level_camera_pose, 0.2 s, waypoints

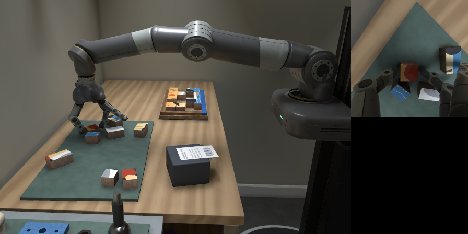R -318 479 1112, -1 100 9, 81 -4 58, 56, tips 0 -41 176, 30 122 159, 0 38 178, -30 124 158. Base. Camera 527, 0 37 93, 100 0 0
R421620528499600509581496558056t500500500i500500500m500500500r500500500 B500500500

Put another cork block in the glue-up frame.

R421620528498600509581496558049t500505500i500503497m500495500r500501499
